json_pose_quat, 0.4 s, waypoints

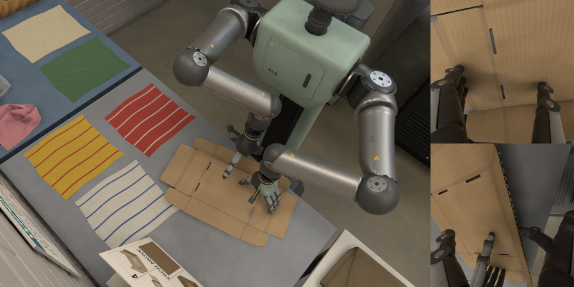R 335 0 48, 28 0 -96, -96 0 -28, 104, tips 0 -92 135, 23 103 129, 0 30 133, -23 103 129. L 379 126 21, 0 -1 -100, -2 -100 1, 126, tips 0 76 146, 23 -73 147, 0 -73 147, -23 -73 147. Base. Camera 917 223 1202, -44 -25 -86, -61 78 8
{"right": {"position": [0.335, 0.000, 0.048], "rotation": [0.099, -0.702, 0.699, -0.098], "gripper": 0.104, "thumb": [0.000, -0.092, 0.135], "index": [0.023, 0.103, 0.129], "middle": [0.000, 0.030, 0.133], "ring": [-0.023, 0.103, 0.129]}, "left": {"position": [0.379, 0.126, 0.021], "rotation": [0.003, 1.000, -0.008, 0.002], "gripper": 0.126, "thumb": [0.000, 0.076, 0.146], "index": [0.023, -0.073, 0.147], "middle": [0.000, -0.073, 0.147], "ring": [-0.023, -0.073, 0.147]}, "base": [0.000, 0.000, 0.000]}

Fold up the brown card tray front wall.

{"right": {"position": [0.319, -0.002, 0.048], "rotation": [0.098, -0.700, 0.700, -0.097], "gripper": 0.081, "thumb": [0.000, -0.064, 0.145], "middle": [0.000, 0.034, 0.133]}, "left": {"position": [0.376, 0.125, 0.017], "rotation": [0.000, 1.000, -0.011, 0.000], "thumb": [0.000, 0.075, 0.145], "index": [0.023, -0.075, 0.147], "ring": [-0.023, -0.072, 0.147]}}
